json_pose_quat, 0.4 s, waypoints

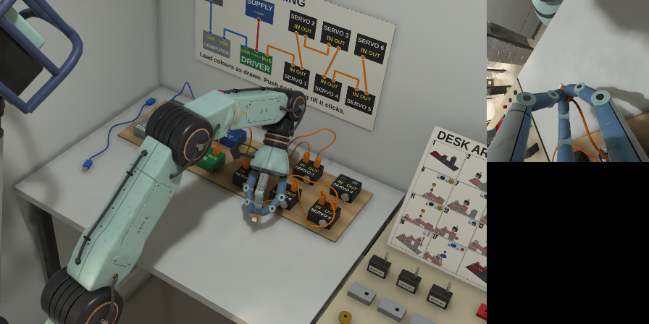R 424 -121 74, -62 -17 -76, 74 21 -64, 9, tips 0 -13 143, 13 -5 144, -10 -2 144. Base. Camera -564 -673 1152, 66 40 -64, 56 -83 5
{"arm": {"position": [0.424, -0.121, 0.074], "rotation": [0.208, -0.568, -0.748, 0.273], "gripper": 0.009, "thumb": [0.000, -0.013, 0.143], "index": [0.013, -0.005, 0.144], "middle": [-0.010, -0.002, 0.144]}, "base": [0.000, 0.000, 0.000]}

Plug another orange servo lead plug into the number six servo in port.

{"arm": {"position": [0.463, -0.136, 0.135], "rotation": [0.128, -0.618, -0.760, 0.158], "gripper": 0.018, "thumb": [0.000, -0.002, 0.137], "index": [-0.023, -0.011, 0.118], "middle": [0.022, -0.011, 0.119]}}
